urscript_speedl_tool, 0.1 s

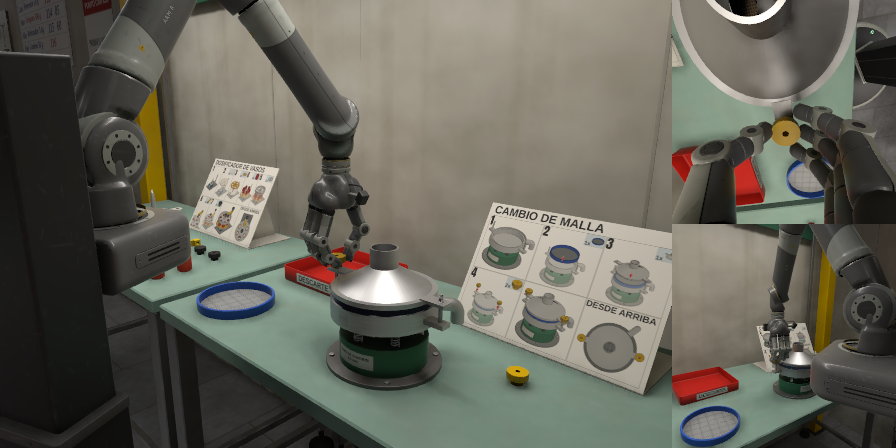R -2 347 1076, 0 100 0, -86 0 -51, 32, tips 0 -26 175, 30 20 176, 0 29 178, -30 20 176. Base. Camera 542, 0 25 97, 100 2 0

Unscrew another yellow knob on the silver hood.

speedl(in_tool([0.000, 0.000, 0.000, 0.02, -0.03, -2.10]), a=5)
rq_move(226)
set_thumb([0.000, -0.021, 0.015])
set_index([0.000, 0.010, 0.014])
set_middle([0.000, 0.001, 0.014])
set_ring([0.000, 0.010, 0.014])
set_base([0.000, 0.000, 0.00])
